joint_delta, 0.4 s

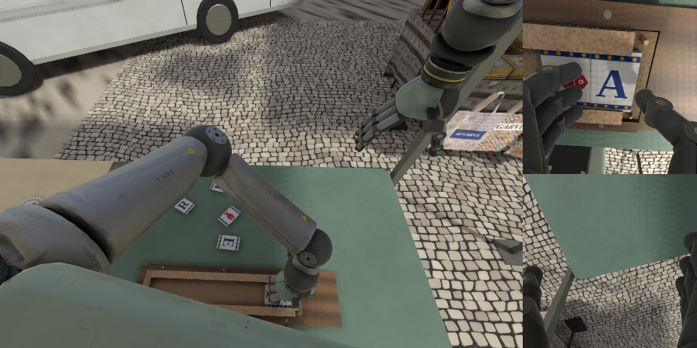R joints 132 28 -123 101 -72 33 67, 532 -176 453, 0 0 -100, 0 100 0, 126, tips 0 -75 145, 23 74 147, 0 74 147, -23 74 147. L joints 71 -2 -122 103 -64 -25 -64, 275 -31 46, -1 1 -100, 20 -98 -2, 50, tips 0 33 145, 23 -34 146, 0 -34 146, -23 -34 146. Torso joints 910. Base. Head 14 53. Camera 128 16 809, 58 15 -80, 24 -97 0

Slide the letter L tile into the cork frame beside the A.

R500499500500500500501500 L534607486609509471498507t500504500i500498500m500498500r500498500 B500500500 E499500
